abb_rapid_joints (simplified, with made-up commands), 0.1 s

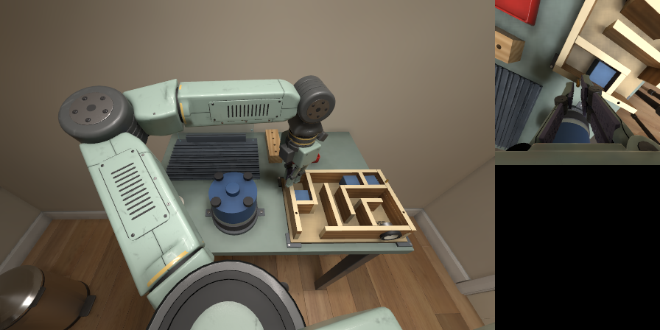R joints -30 107 80 125 71 88 -23, 537 -221 98, 0 0 -100, -96 -29 0, 12. Torso joints 616. Base. Head -14 49. Camera 232 -19 542, 64 -16 -75, -24 -97 0
MoveAbsJ [-30.0,106.9,80.3,124.8,70.9,87.9,-22.6], v10, fine, tool0;
g_MoveTo 12.0;
Set_torso [615.6];
Set_base [0.0,0.0,0.0];
Set_head [-13.7,48.7];

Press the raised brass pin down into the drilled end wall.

MoveAbsJ [-29.5,107.9,78.7,123.8,69.1,88.9,-22.7], v150, fine, tool0;
Set_base [-0.2,0.0,0.0];
